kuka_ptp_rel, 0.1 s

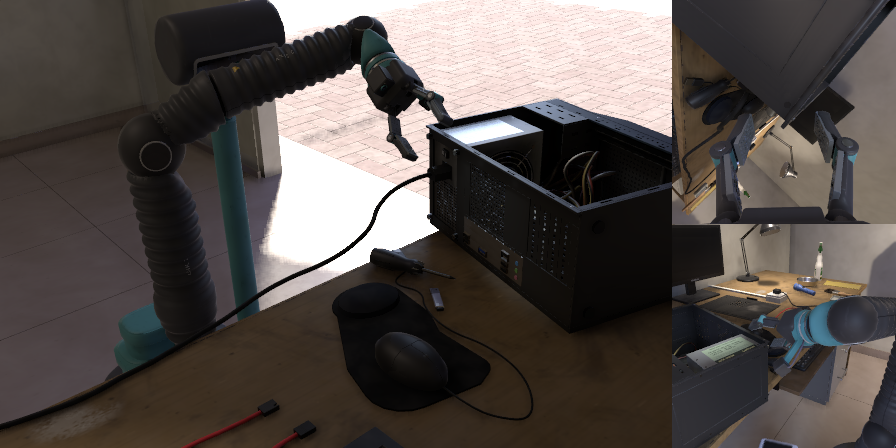R joints -72 -10 88 -64 93 -48, 368 263 166, 87 -24 -44, 50 47 73, 63. Torso joints 91. Camera 1111 -455 546, -72 53 -45, 61 79 -6

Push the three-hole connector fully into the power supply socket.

PTP_REL {A1 0.08, A2 -0.17, A3 1.41, A4 -1.33, A5 -1.00, A6 0.11}
